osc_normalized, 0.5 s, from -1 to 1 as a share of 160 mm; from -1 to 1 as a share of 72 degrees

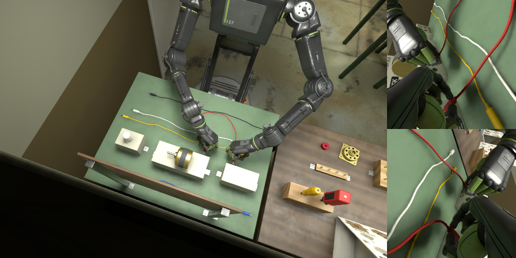R 614 27 39, 53 0 -85, 0 100 0, 2, tips 17 34 106, 18 57 108, 7 45 63, -10 43 56, -22 42 51. L 615 162 39, 53 -1 -85, 0 100 -1, 2, tips 17 -34 106, 19 -57 108, 6 -45 63, -10 -43 56, -22 -42 51. Base. Camera 925 46 1057, -36 -10 -93, -32 95 2

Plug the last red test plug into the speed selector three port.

[0.021, 0.000, -0.020, 0.000, 0.000, 0.000, 1.00, -0.002, -0.019, 0.013, -0.004, 0.018, 0.011, 0.000, 0.000, 0.014, 0.001, -0.007, 0.006, 0.000, 0.000, 0.000, 0.021, -0.003, -0.014, 0.000, 0.000, 0.000, 1.00, 0.000, 0.000, 0.000, 0.000, 0.000, 0.000, 0.000, 0.000, 0.000, 0.000, 0.000, 0.000, 0.000, 0.000, 0.000, 0.000, 0.000, 0.000]
